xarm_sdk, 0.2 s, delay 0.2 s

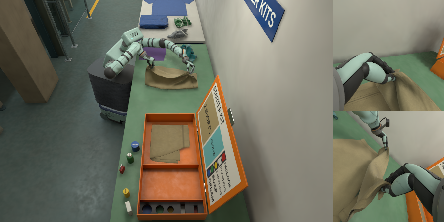R 540 -179 197, 11 -4 -99, 99 12 11, 0, tips 13 31 104, 18 41 105, 3 39 106. L 837 -60 134, 15 -84 -52, -98 -18 1, 0, tips 12 -31 105, 18 -42 106, 4 -42 104. Base. Camera 1182 -1460 1238, -25 62 -74, 93 37 0
right.set_servo_cartesian([540.3, -178.7, 196.8, 173.8, 2.9, 96.8])
right.set_gripper_position(0)
right.move_thumb(13.1, 30.7, 104.5)
right.move_index(18.2, 40.9, 105.1)
right.move_middle(3.2, 39.4, 105.9)
left.set_servo_cartesian([836.8, -59.8, 134.0, 179.0, -58.9, -79.0])
left.set_gripper_position(0)
left.move_thumb(12.1, -31.0, 105.3)
left.move_index(18.4, -42.3, 105.6)
left.move_middle(3.7, -42.5, 104.3)
base.move(0.0, 0.0, 0.0)

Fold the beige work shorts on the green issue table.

right.set_servo_cartesian([526.1, -138.2, 160.4, 175.7, 9.0, 98.9])
right.move_thumb(19.4, 71.9, 77.6)
right.move_index(12.8, 11.9, 85.8)
right.move_middle(5.3, 23.2, 95.1)
left.set_servo_cartesian([829.0, -39.2, 112.0, 178.8, -58.4, -76.3])
left.move_thumb(19.6, -74.9, 76.4)
left.move_index(13.0, -12.2, 86.5)
left.move_middle(4.4, -30.9, 96.6)
base.move(0.0, -0.1, 0.0)
